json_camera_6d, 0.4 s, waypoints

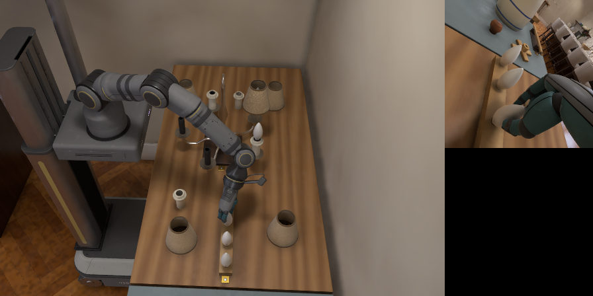R 16 219 1245, -1 66 75, -52 64 -56, 13, tips 13 20 104, 13 55 105, 6 37 60. Base. Camera 1165, 1 -65 -76
{"arm": {"position": [0.016, 0.219, 1.245], "rotation": [0.851, 0.399, -0.341, -0.524, 0.639, -0.562], "gripper": 0.013, "thumb": [0.013, 0.020, 0.104], "index": [0.013, 0.055, 0.105], "middle": [0.006, 0.037, 0.060]}, "base": [0.000, 0.000, 0.000]}

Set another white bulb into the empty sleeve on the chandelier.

{"arm": {"position": [0.016, 0.213, 1.239], "rotation": [0.851, 0.399, -0.341, -0.524, 0.639, -0.562], "gripper": 0.000, "thumb": [0.014, 0.032, 0.101], "index": [0.014, 0.044, 0.102], "middle": [0.006, 0.037, 0.056]}, "base": [0.000, 0.000, 0.000]}
